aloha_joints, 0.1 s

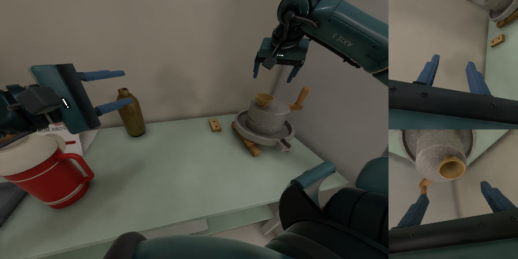R joints 139 74 -108 107 -105 109 -106, 424 -476 1129, 34 -46 -82, 80 60 0, 96. L joints 90 51 -74 128 -126 24 -37, 440 -5 1152, 48 -87 -8, -17 0 -99, 50. Torso joints 319. Base. Head -24 38. Camera 108 -36 1259, 72 -32 -62, -41 -91 0
[1.577, 0.890, -1.295, 2.233, -2.198, 0.422, -0.639, 0.45, 2.428, 1.292, -1.877, 1.860, -1.833, 1.905, -1.847, 0.88, 0.319, 0.000, 0.000, 0.000, -0.424, 0.663]

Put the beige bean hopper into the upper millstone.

done
